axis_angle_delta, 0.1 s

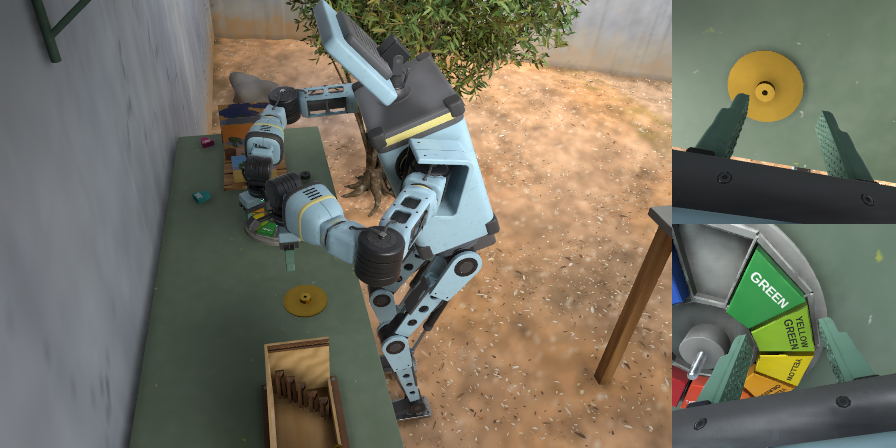R 489 -11 42, 8 -13 -99, 85 53 0, 62. L 405 289 142, 1 0 -100, 3 -100 0, 62. Base. Camera 400 1376 1071, -8 -79 -61, -99 11 -1

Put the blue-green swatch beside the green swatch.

right position: 1.3 -1.5 2.0; rotation: 0.03 0.05 -1.00 10.2; gripper: 7.4
left position: 0.0 0.0 0.0
base: 0.0 0.0 0.0
